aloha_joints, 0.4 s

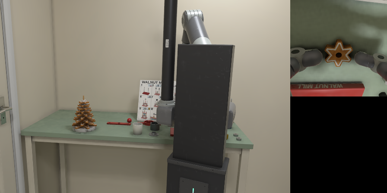R joints -35 39 -8 122 -7 23 93, 458 177 9, 3 -9 -100, 36 -93 10, 48, tips 0 -37 158, 30 124 157, 0 35 160, -30 124 157. Torso joints 838. Base. Camera -1030 -172 491, 90 40 -19, 41 -91 2
[-0.611, 0.676, -0.145, 2.134, -0.126, 0.407, 1.619, 0.31, 0.000, -0.037, 0.158, 0.030, 0.124, 0.157, 0.000, 0.035, 0.160, -0.030, 0.124, 0.157, 0.838, 0.000, 0.000, 0.000]

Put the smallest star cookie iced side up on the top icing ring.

[-0.611, 0.680, -0.144, 2.133, -0.124, 0.404, 1.620, 0.21, 0.000, -0.027, 0.158, 0.030, 0.124, 0.158, 0.000, 0.025, 0.160, -0.030, 0.125, 0.157, 0.838, 0.000, 0.000, 0.000]
